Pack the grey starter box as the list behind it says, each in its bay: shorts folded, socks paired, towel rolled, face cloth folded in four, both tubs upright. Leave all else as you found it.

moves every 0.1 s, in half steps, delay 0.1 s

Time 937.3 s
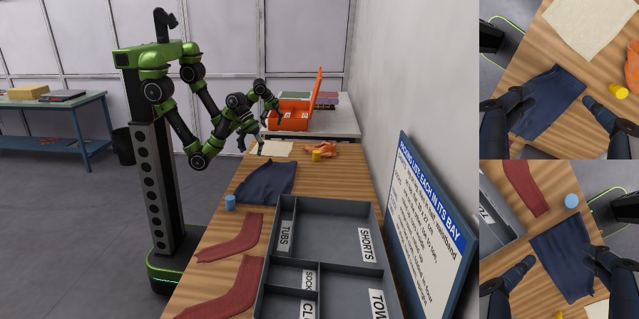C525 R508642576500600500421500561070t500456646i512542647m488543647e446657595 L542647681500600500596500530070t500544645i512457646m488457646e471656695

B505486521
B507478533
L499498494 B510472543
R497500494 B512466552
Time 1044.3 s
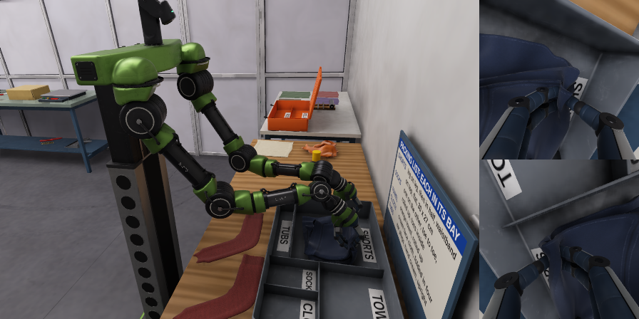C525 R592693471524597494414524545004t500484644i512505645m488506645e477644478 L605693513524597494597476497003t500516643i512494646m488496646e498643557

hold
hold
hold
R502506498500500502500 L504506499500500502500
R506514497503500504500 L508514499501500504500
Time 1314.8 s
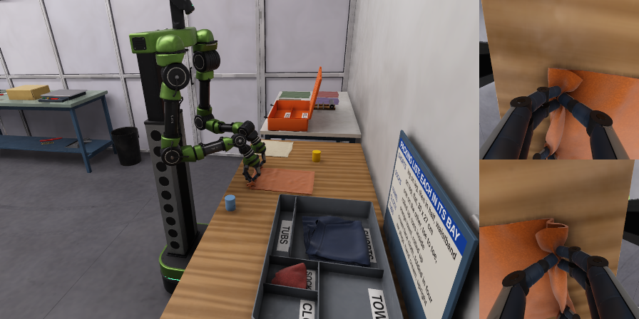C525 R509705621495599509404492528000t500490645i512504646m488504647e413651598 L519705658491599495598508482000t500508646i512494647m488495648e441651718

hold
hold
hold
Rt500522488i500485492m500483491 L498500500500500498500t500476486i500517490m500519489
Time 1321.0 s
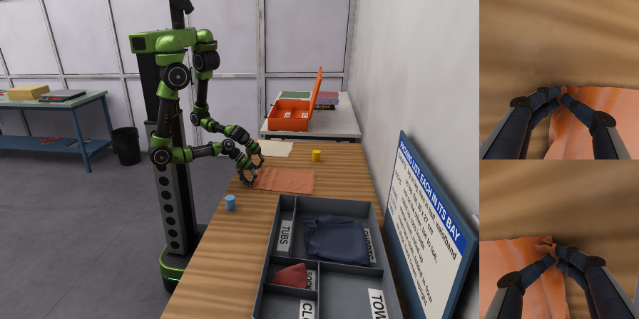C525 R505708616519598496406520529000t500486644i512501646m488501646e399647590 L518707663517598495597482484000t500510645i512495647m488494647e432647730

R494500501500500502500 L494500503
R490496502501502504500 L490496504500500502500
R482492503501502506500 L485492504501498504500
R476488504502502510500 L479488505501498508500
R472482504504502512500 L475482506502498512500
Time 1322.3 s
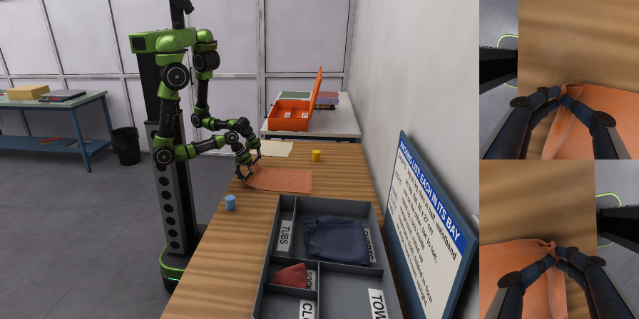C525 R498699616490599505406489531000t500487644i512501646m488501646e405649596 L512699665488599500598511486000t500510645i512494647m488494647e436650722

R521490495511500531500 L521490495505500532500
R525492494509500531500 L523492494505500532500
R525494494509500529500 L525494494505500530500
R523494494508500527500 L524494496504500528500
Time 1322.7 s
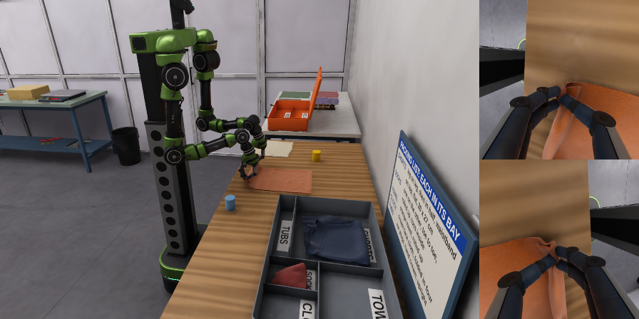C525 R502697615472595512410469530000t500487644i512501646m488501646e419652600 L516697665469595502594531487000t500509645i512494647m488494647e447652712

R519494495508498525500 L520494497504500526500
R515496496507500519500 L516496498503500520500
R510496496504500514500 L512496498502500514500
hold
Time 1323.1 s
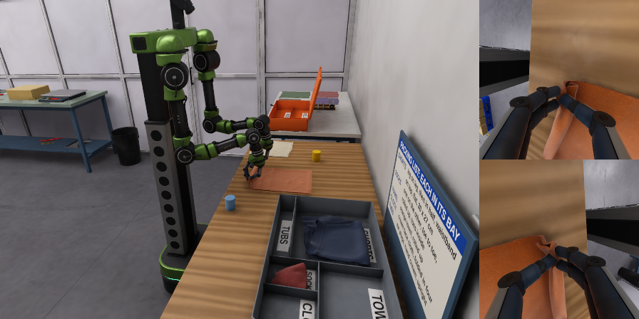C525 R505697614458589516415455528000t500488644i512502646m488501646e429652602 L519696664455589504588545487000t500509645i512494647m488494647e455652707

hold
hold
R500502500501500504500 L498502500501500504500
R502506500504500510500 L500506498502500510500
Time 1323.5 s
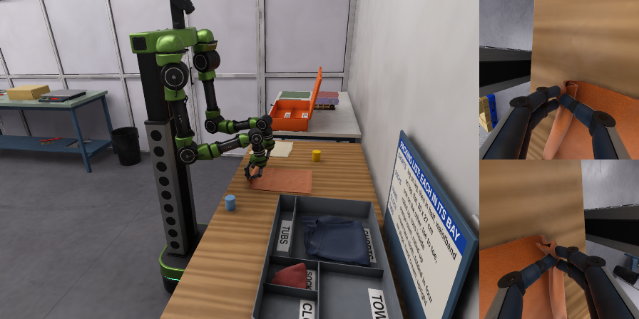C525 R505696614456588516416453528000t500488644i512502646m488501646e430652602 L519696664453588505588547487000t500509645i512494647m488494647e456652706

R506510499504500515500 L504510499502500516500
R506512499507500521500 L506512499503500522500
R510514498508500525500 L506514499504500526500
R512516496510500527500 L508516499504500528500
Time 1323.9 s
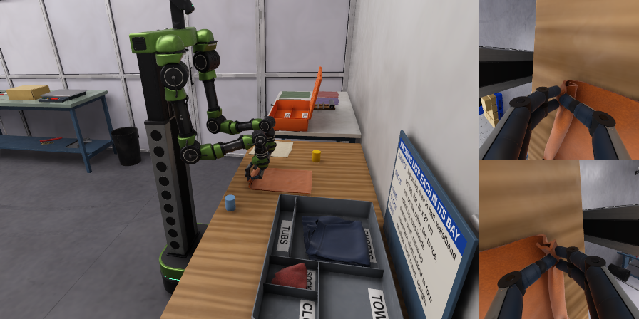C525 R506698614447583519421444526000t500488643i512502646m488501646e437651602 L520698664444583506582556488000t500509645i512494647m488494647e462651703

R517514495508500525500 L515514496504500526500
R521512495508500523500 L521512495504500524500
R525512494507500521500 L527512494503500522500
R525512494507500519500 L527512494503500520500
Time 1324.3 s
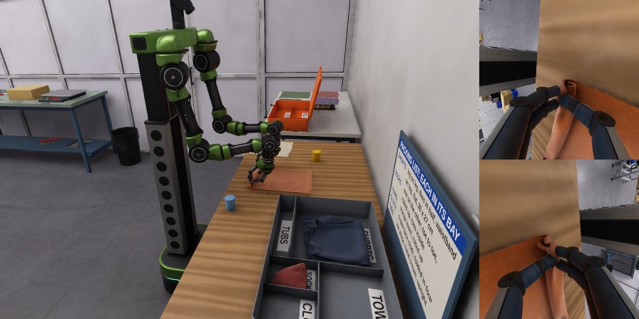C525 R509701613435572523431431523000t500488643i512502646m488501646e448649602 L523701663432573508572569490000t500509645i512493648m488494647e473649699

R527512494504500515500 L527510494502500516500
R525510494504500512500 L525510494502500512500
R523508494503500508500 L524508496502500510500
R521506495503500506500 L520508497501500508500
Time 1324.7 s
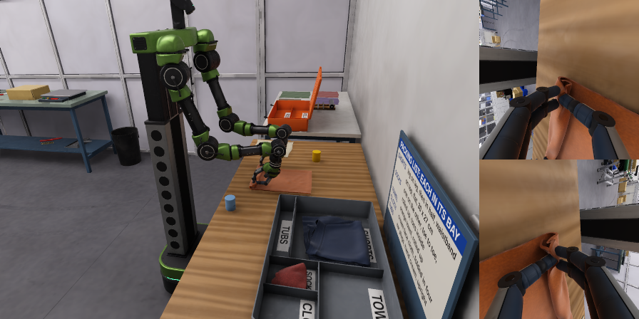C525 R514703612428565526439424520000t500488643i512502646m488501646e458647602 L528703662425565509564576491000t500509645i512493648m488494648e481646695

R517506495501500506500 L515506496501500506500
R512506496 L512504496501500504500
R506502499500500502500 L506502497
L502500500
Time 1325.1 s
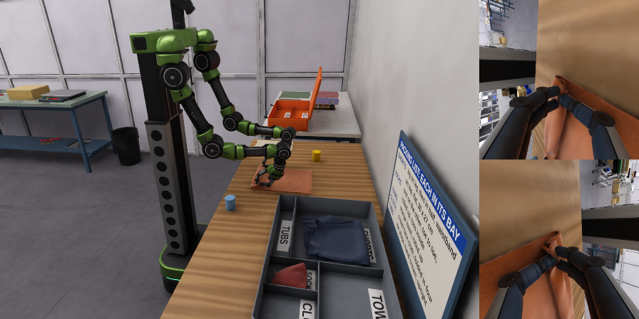C525 R517704611426562526441422519000t500488643i512502646m488501646e462645601 L531704661422562510561579491000t500508645i512493648m488494648e486644693

hold
hold
R498500500
R498500500500500498500t500520490 L498498500500500498500t500476487
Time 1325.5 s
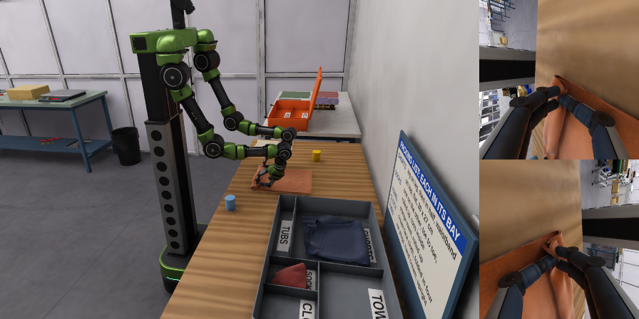C525 R518704612426562526441421519000t500488643i512502646m488501646e462645601 L531704661422562510561579491000t500508645i512493648m488494648e486644693

R500498498496500486500t500512494i500493495m500493495 L500498500498500486500t500486492i500512493m500512493
R502494498492500473500t500496500i500512500m500512500 L502496500496500472500t500505499i500493498m500493498
R502492500488500463500t500485502i500518500m500522501 L502494500494500462500t500519501i500482499m500482499
R502492500486500462500t500481503i500525501m500522501 L500492500494500459500t500522501i500479499m500479499
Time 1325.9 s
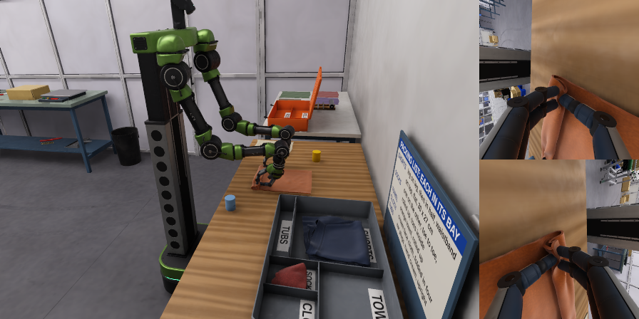C525 R518704611435572524431431522008t500485643i512510646m488510646e456647602 L532704661431572508571569490008t500513644i512488646m488489646e480647696

R502494500486500462500i500520501m500520501 L502494500494500459500i500482500m500481500
R504496499488500461500t500494500i500512500m500511500 L504496499494500459500t500507500i500491500m500491500
R504498499488500459500t500499500i500504500m500505500 L506498499494500460500i500497500
R504498497488500459500 L504498499494500460500
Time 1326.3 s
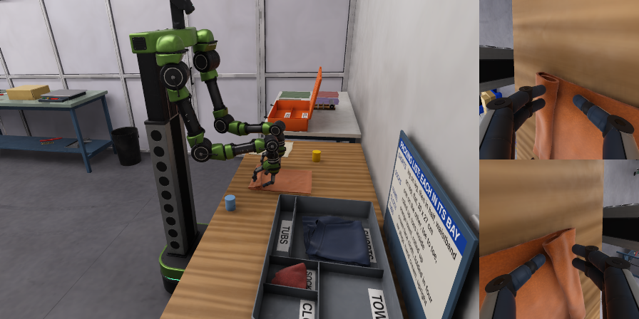C525 R520703611454587517417451527040t500471645i512528646m488528647e444650602 L533703661452587505586549488041t500530645i512472646m488472646e468650700

R502500498486500460500 L502500500494500459500
R502502500486500462500 L502500500494500459500
R502504500488500461500 L502502500494500459500
R502504500488500459500 L502504500495500458500
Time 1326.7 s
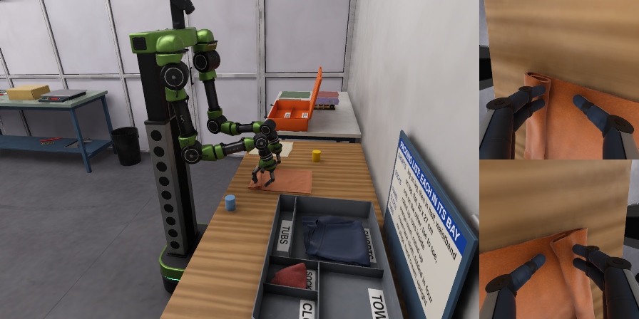C525 R521704610477597509408475530040t500471646i512528647m488528647e432652602 L535704661475597502596525486041t500529645i512472646m488472646e457652706

R500506500488500459500 L502506500495500458500
R498506500488500461500 L500506500494500460500
R498504500492500475500 L498504500496500472500
R498498500496500486500 L498498500
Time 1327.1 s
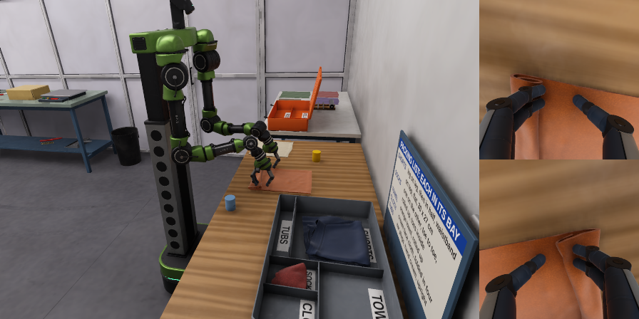C525 R522705610499600502405498531040t500471646i512528647m488528647e420652601 L535705660498600499599502486041t500529645i512472646m488472646e448652712

R500482500 L500482500
R496466503499500496500 L494466499499500496500
R475454520496498485500 L467454495496502485500
R453454536494496473500 L438452493492504473500
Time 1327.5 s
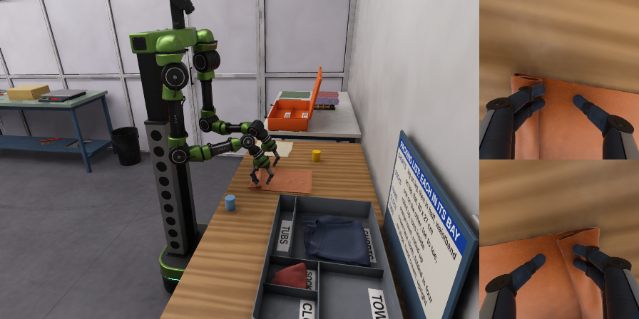C525 R521700611504600501405503531040t500471646i512528647m488528647e417651600 L535700660503600498599497486041t500529645i512472646m488472646e445651714

R455466533496496476500 L441464495492504477500
R474480518498498486500
hold
hold
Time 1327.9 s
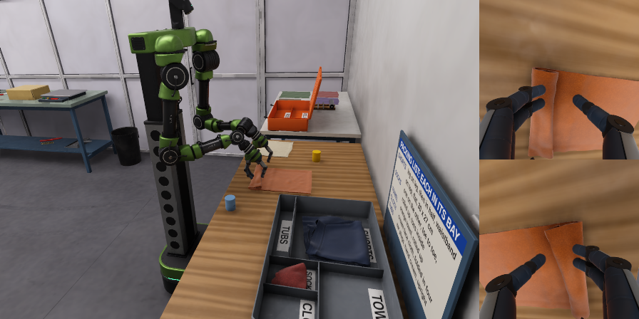C525 R515696615515599499406515529040t500471646i512528647m488528647e409650596 L527696659513599495598486484041t500529645i512472646m488472646e438650721

R502502500 L504502499500500500500
L500500500
hold
hold
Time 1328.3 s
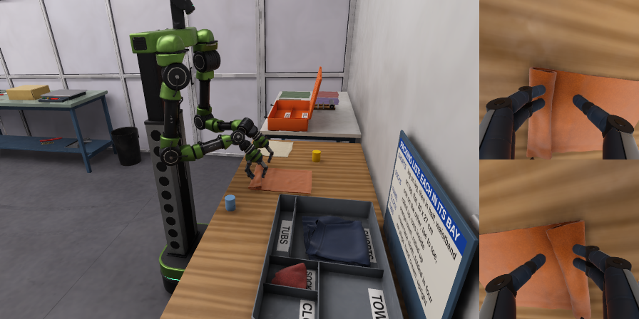C525 R516696615515599499405514529040t500471646i512528647m488528647e409650596 L528696659513599495598486484041t500529645i512472646m488472646e438650721

hold
L498500500
hold
hold
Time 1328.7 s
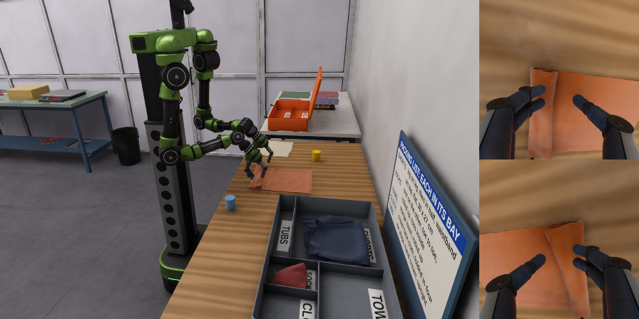C525 R516696615515599499405514529040t500471646i512528647m488528647e409650596 L527696659513599495598486484041t500529645i512472646m488472646e438650721

hold
R480510501t500504500i500496500m500496500 L479510505t500497500i500503500m500504500
R464522502498500500500t500505500i500495500m500495500 L459522512502500500500t500496500i500504500
R454530501t500505500i500495500 L446530517t500496500m500504500
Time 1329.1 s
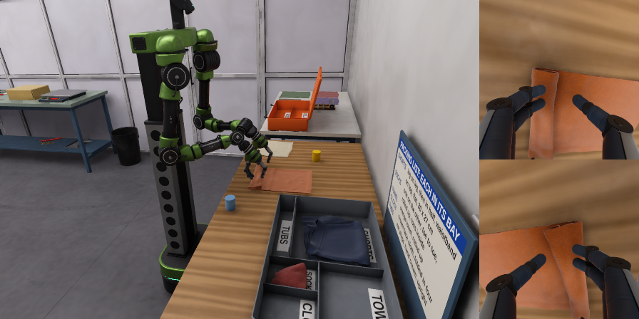C525 R513698615514599499405514529035t500474646i512526647m488525646e406649595 L525698660513599495598486484037t500527645i512473646m488474646e436649723

R454532501498500500500i500498500m500498500 L446532517502500500500t500496500i500504500m500504500
R465532499t500509497i500494498m500494498 L461532512502500500500t500498500i500501500m500501500
R484530500t500503500i500498500m500498500 L481532505t500491498i500506499m500507499
R496530501t500506498i500495499m500495499 L494530501t500498500i500501500m500501500
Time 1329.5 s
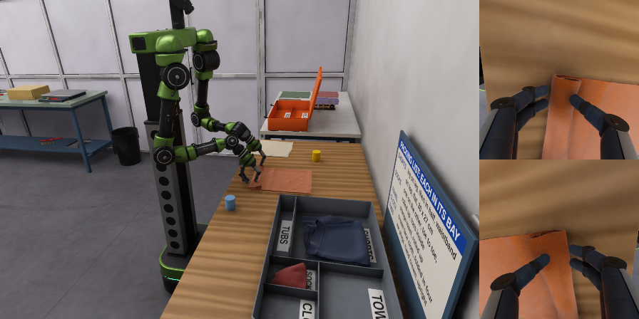C525 R507704615514599498405514529023t500481644i512521646m488521646e402648593 L517704662514599496598486484029t500523645i512477646m488477646e433648729

R500528500t500496501i500501501m500501501 L500528500t500493498i500506499m500506499
R500520500 L500520500t500503501i500499501m500499501
Li500499501
Lt500505502
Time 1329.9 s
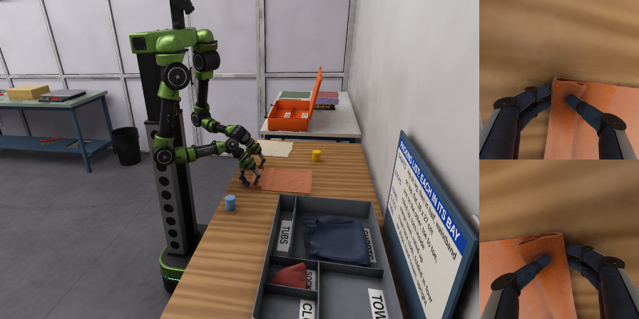C525 R507707615514599498405514529026t500478645i512521646m488521646e402648593 L518707662513599496598486484024t500520644i512479646m488480646e433648729

Rt500498501 Lt500505501
Lt500504501m500499500
Lt500504501
hold
R502500500 Lt500502501
hold
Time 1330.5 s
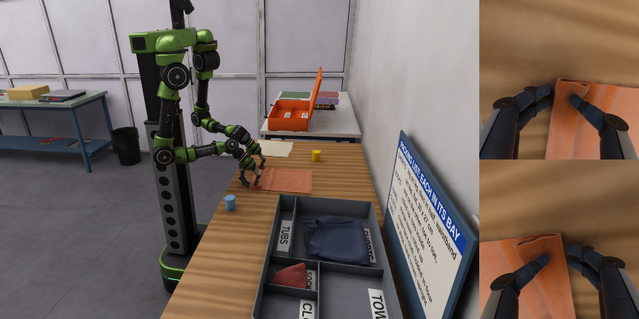C525 R507707615514599498405514529027t500477645i512522646m488521646e402648593 L517707662514599496598486484029t500524645i512478647m488478647e433648729

R502502500
Lt500501501
hold
R500500500
Lt500501500
Rt500505500i500495500m500495500 L500502500500500498500t500494500i500505500m500505500
R502500500498500498500 L502502500
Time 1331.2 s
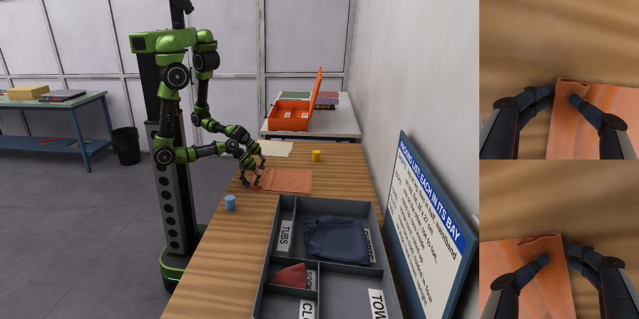C525 R508708615514599498405514529027t500477645i512521646m488521646e402648593 L517707662514599496598486484029t500524646i512478647m488478647e433648729

R504500499497500496500t500505500 L504502499499500496500t500494500i500505500m500505500
R504502499497500494500t500505500i500495500m500495500 L504502499499500496500t500493499i500505500m500505500
R504502497499500494500t500505500i500495500m500495500 L502502500499500494500t500493499i500505500m500505500
R502502498499500494500t500505500i500495500m500495500 L502502500499500494500t500494500i500505500m500505500
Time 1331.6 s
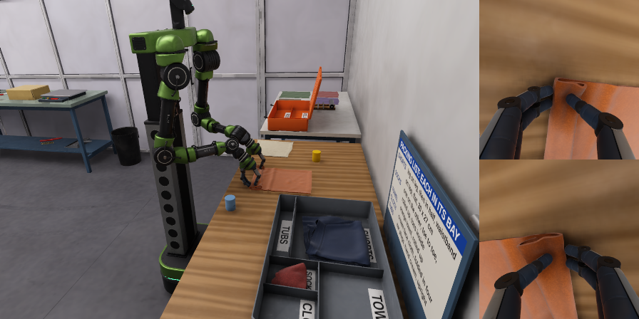C525 R509708615517599497406517529016t500483646i512516647m488516647e402648592 L518707662516599496597483484016t500518646i512484647m488484647e433648729

R504502497t500505500i500495500m500495500 L502502502499500494500t500494500i500505500m500506500
R504502499499500494500t500506500i500495500m500495500 L504502499499500496500t500494500i500506500m500506500
R504502499t500506500i500495500m500495500 L504504499499500496500t500493499i500506499m500507499
R504502499497500494500t500506500i500494500m500494500 L504504499499500494500t500498499i500507499m500508499
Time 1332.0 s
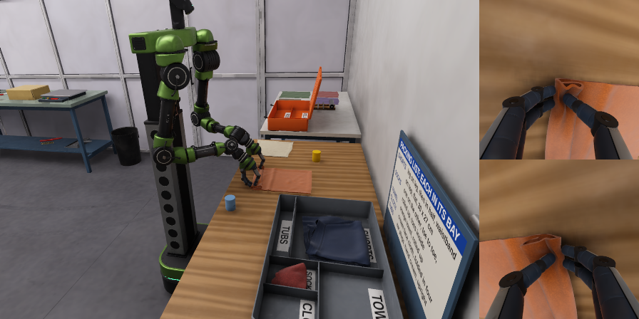C525 R509707615520598496406520529006t500487646i512511647m488511647e401648592 L519707662520598495597480484009t500514647i512488648m488488648e432648730

R504502497497500494500t500507499i500494499m500494499 L504504501499500494500i500507499m500508499
R504502497t500501499i500494499m500493499 L504504501499500494500i500507499m500503499
R504504497499500496500i500493499m500492499 Li500508499
Li500508499
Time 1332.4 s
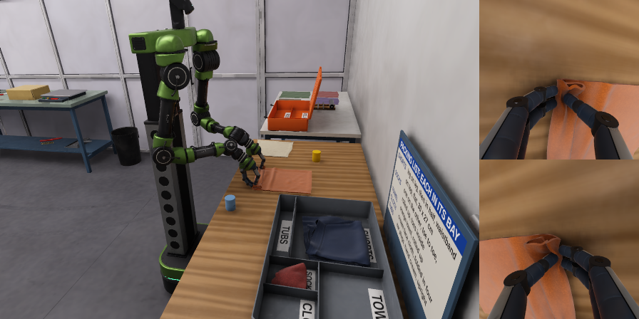C525 R510707614523597495407524529002t500489646i512507647m488508648e401648592 L520707662523597494596476484008t500515647i512491648m488490648e432647731

Ri500493499m500492498 Li500503499m500504499
R500502500t500512495i500492496m500491495 Lt500487495i500509495m500511496
Rt500522489i500486492m500484491 Lt500478489i500516491m500518492
Rt500529484i500481488m500479488 Lt500472484i500522488m500522488
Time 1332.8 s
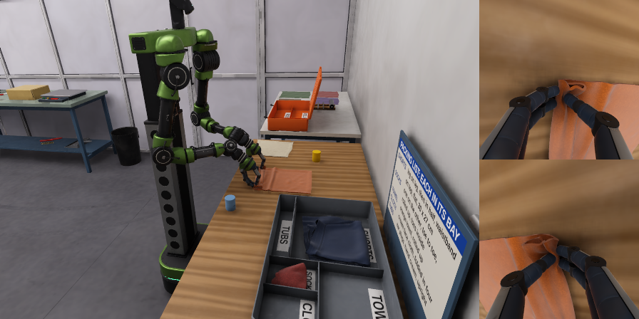C525 R510708614524597495407525529000t500487646i512504647m488505647e401648592 L520707662524597494596476484004t500514646i512494647m488492647e432647731

Lt500474486i500520489
Lm500520490
Rt500526486 Li500520490
R496500499i500481490 L498502502
R492498501500500502500 L494500503500500502500
R484494502501502506500 L486496504501498506500
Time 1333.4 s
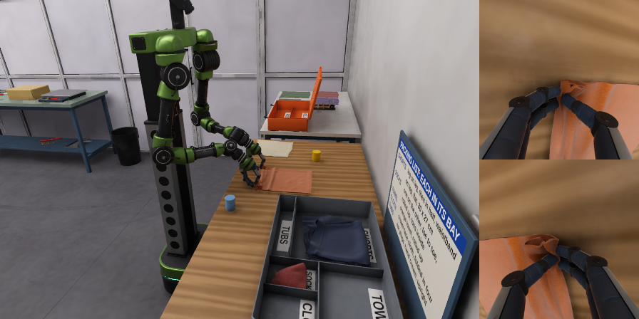C525 R510708615524597495407524529000t500489645i512504646m488505647e400648591 L520707662523597494596476484001t500512645i512494646m488494646e432647731

R476492504501502508500 L479492507501498508500
R468488505502502510500 L471488509502498510500t500476487
R465486508504502510500 L467486511504498512500
R461486508504502512500 L465484510504498512500
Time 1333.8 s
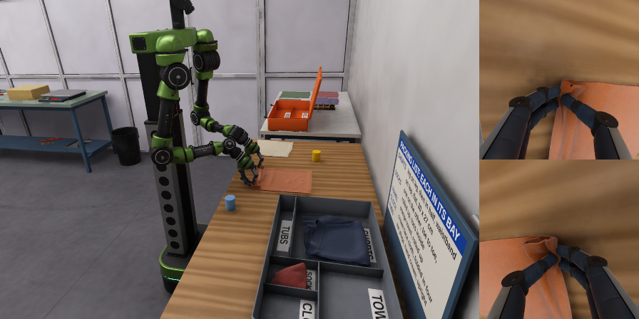C525 R505706616519598496406519530000t500489645i512504646m488505647e399647590 L515706663518598495597482485001t500512645i512494647m488494646e431647732

R460486506504502514500 L463484512502498514500
R460484506504502514500 L465484511502500516500
R460484506504500515500 L469482511503500520500
R468482503505500519500 L481482507504500524500
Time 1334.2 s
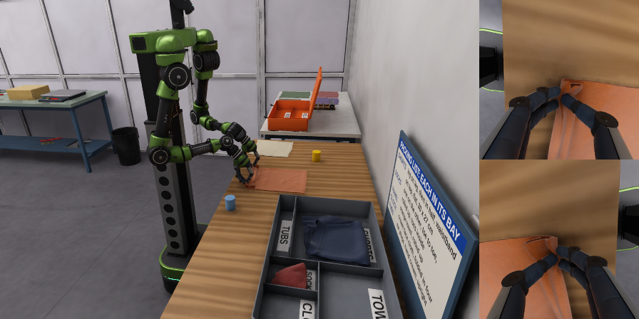C525 R498703617511599499406511531000t500489645i512504647m488505647e397646588 L509703665509600497599491485000t500511645i512494647m488493647e430646734

R484482499508500525500 L495482505505500530500
R499480496509500529500 L506480501505500532500
R510480496511500533500 L512480500505500534500
R515482496511500535500 L516484500505500534500
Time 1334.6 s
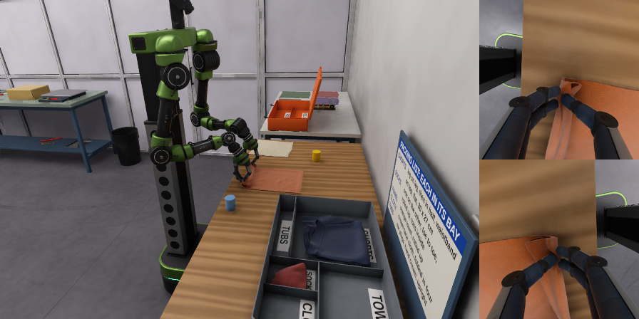C525 R496700617494600504405493531000t500490645i512504647m488505647e401648593 L508700665491600499599509486000t500511644i512494647m488493647e433649726

R519484493511500535500 L522486499505500532500
R523488492509500533500 L526488496507500531500
R527488492509500533500 L528490496507500531500
R529490491509500531500 L528492496505500532500
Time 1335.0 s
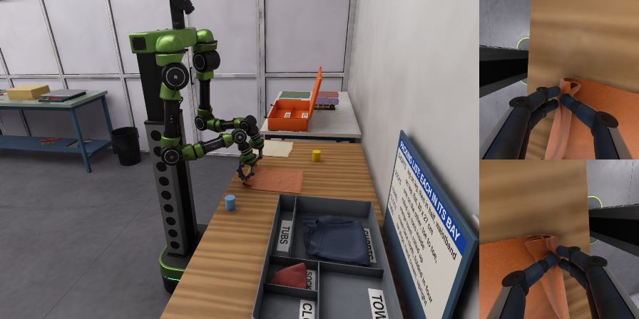C525 R499698617474596511409472530000t500490645i512504647m488505647e414651599 L512698664471596503595529486000t500511644i512494647m488493647e443651716

R527492490509500529500 L526492496505500530500
R523492492508500525500 L522492497504500526500
R517494493507500521500 L516494500503500520500
R511494494504500514500 L510494500502500512500
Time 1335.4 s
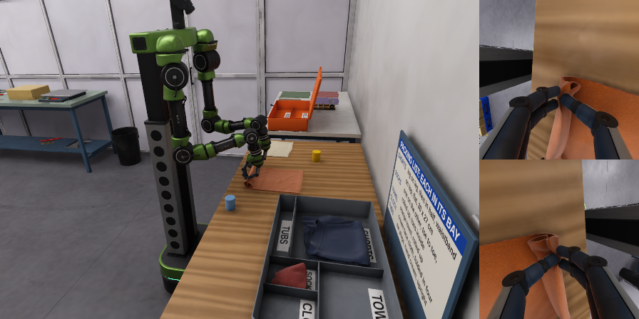C525 R504697616459590516415456528000t500490645i512504647m488505647e426652602 L516697663456590504589544487000t500511644i512494647m488493647e453652709

hold
L502498502
hold
hold
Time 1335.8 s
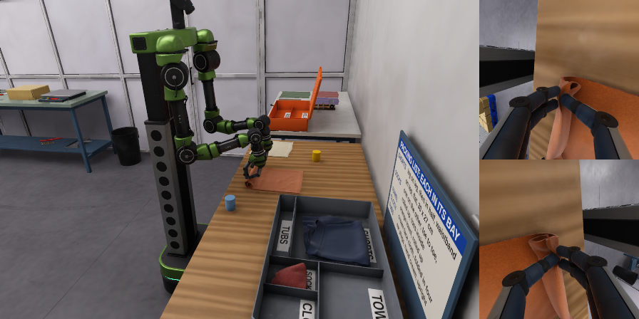C525 R504696615456588517416453527000t500490645i512504647m488505647e429652602 L516696663454588505588547487000t500511644i512494647m488493647e454652708

hold
R502502498501500504500 L502502502501500506500
R504504499504500510500 L504504501502500510500
R508508499505500517500 L508508499503500518500
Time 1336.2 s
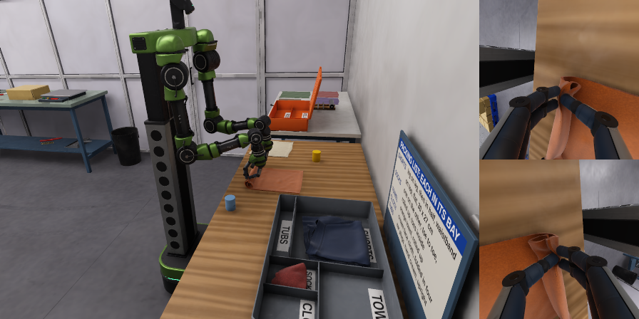C525 R504697615454587517417451527000t500490645i512504647m488505647e430652602 L517697663451587505586549487000t500511644i512494647m488493647e456652707

R512512498508500523500 L510512498504500524500
R517514495508500527500 L517514495504500528500
R521516495509502529500 L521514495505500530500
R527512492508502527500 L527512494504500528500
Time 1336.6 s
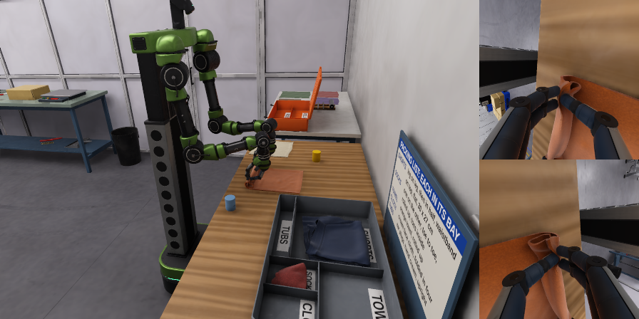C525 R507699615441578521426437524000t500491645i512504647m488505647e441651602 L519699662438578507577563488000t500510644i512494647m488493647e465651702

R531510491508500523500 L531510493504500524500
R533508491507500519500 L533508493503500520500
R535508490504500515500 L535508492503500518500
R535508490504500514500 L535508492502500514500
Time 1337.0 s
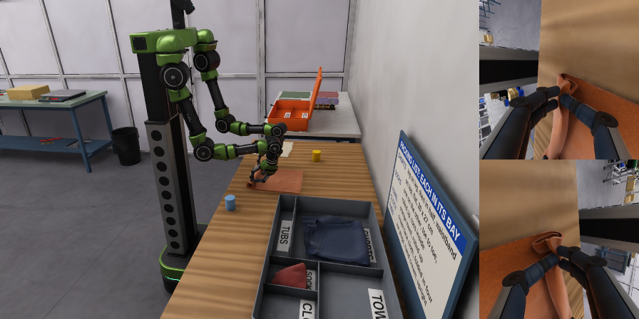C525 R513701614431568525435427521000t500491645i512504647m488505647e453648602 L525701661427568509567573490000t500510644i512494647m488493647e476648697

R533510493504500510500 L533508493502500512500
R531510493503500508500 L531510493501500508500
R527508494501500506500 L527508494501500506500
R521506495501500506500 L522506497501500504500
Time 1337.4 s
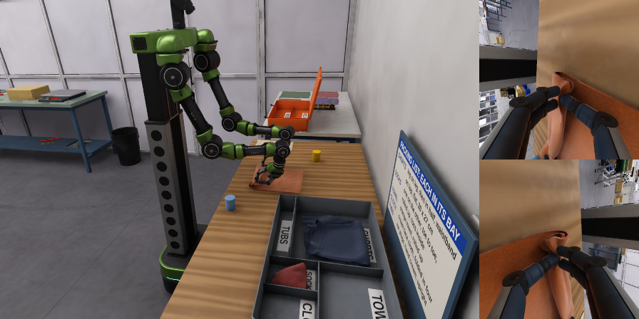C525 R519703612427563526440422519000t500491645i512504647m488505647e462645602 L531703659423563510562578490000t500510644i512494647m488492647e485644693

R514504496 L516504498501500504500
R508502497
hold
hold
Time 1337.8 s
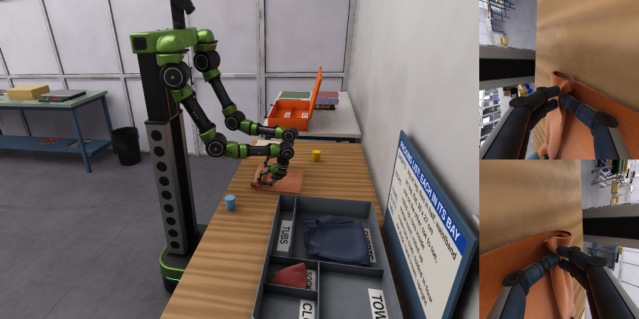C525 R521703612426562526441421519000t500491645i512504647m488505647e466643601 L533703659422562510561579491000t500510644i512494647m488492647e488643692

R498498500500500500500
hold
R498498500500500498500t500524487m500480489 L500498500500500498500i500520489m500520489
R500498498496500486500t500514492i500491494m500489493 L500498500498500486500t500487493i500511493m500511493
R502498498490500473500t500495499i500509499m500508498 L502498500498500472500t500505500i500493499m500493498
R502498498488500463500t500482500i500518499m500521499 L502496502496500462500t500517502i500481500m500481500
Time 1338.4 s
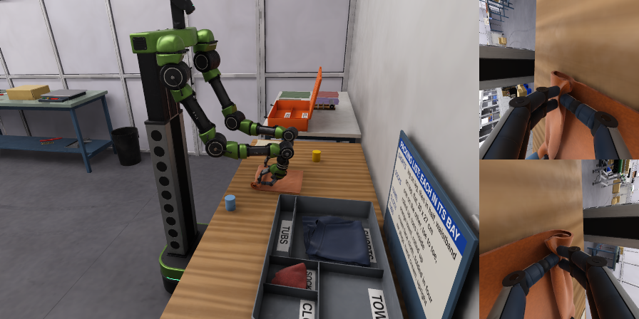C525 R521703612429565525438424520000t500491644i512505647m488506647e462645602 L533703659425565509565576490001t500510643i512493647m488492647e485644693

R502494500488500461500t500479501i500522500m500521499 L502494502494500459500t500520502i500479500m500480500
R502494500488500459500t500482502i500519501m500519501 L502494500494500459500t500517502i500482500m500483500
R504496499486500460500t500493501i500510501m500508501 L504496499494500459500t500507501i500492500m500493500
R504498499486500462500 L504498499494500459500t500502500
